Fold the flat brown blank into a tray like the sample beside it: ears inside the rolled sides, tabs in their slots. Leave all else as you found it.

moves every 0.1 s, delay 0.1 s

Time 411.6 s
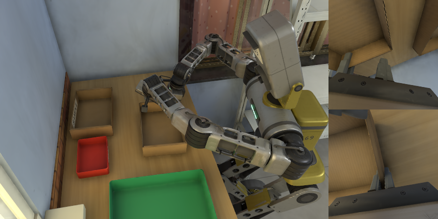C543 R505732492475597497489500599009e560681553 L480715490483581556414460532000e529672398

R500501500 L500517499
R500502500 L500516499
R500503500 L500521499
L500522499
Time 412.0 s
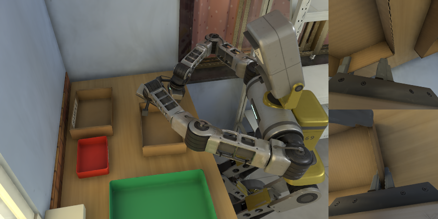C543 R505732492474597497489500599009e560681553 L480718490482580558414458531000e528674397

R500503500500500500504 L500523499
R500503500 L500523500
hold
hold
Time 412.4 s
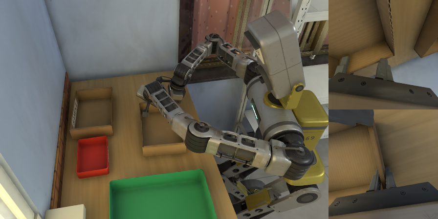C543 R506733491474597497489500599013e560681553 L480719490481579559415458530000e528675397

hold
hold
hold
R497502502
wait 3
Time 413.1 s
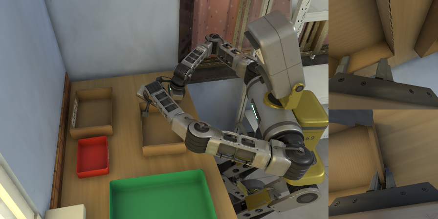C543 R506733492474597498489500599013e560681553 L480719490481579559415457530000e528675397

R500491501500500499514
R503480501 L500521499
R505472501 L500510499
R507471502 L500497499
R508470501 L498485496
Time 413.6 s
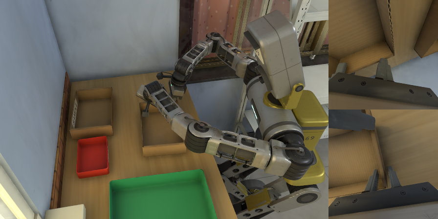C543 R507724492475597498489500599027e561678553 L480719490482580557414459531000e528674397

R509472501500500500507 L497475491498500501512
R510476504 L503477480496504502500e499479484
R510481507500500500506 L511484471493507503524
R509483508 L515486464491509504500
